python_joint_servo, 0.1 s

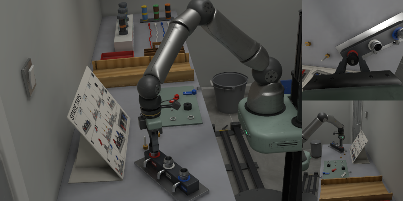R joints -2 40 42 94 -30 58 -136, 506 286 895, 0 0 -100, -18 98 0, 35. Torso joints 457. Base. Camera 488 1516 1710, 1 -89 -46, -100 3 -8
arm.servo_j([-0.042, 0.693, 0.731, 1.646, -0.527, 1.014, -2.373])
arm.gripper.move(0.035)
torso.move(0.457)
base.move(0.000, 0.000, 0.000)

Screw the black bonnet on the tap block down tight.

arm.servo_j([-0.111, 0.659, 0.626, 1.646, -0.443, 0.987, -1.978])
arm.gripper.move(0.025)
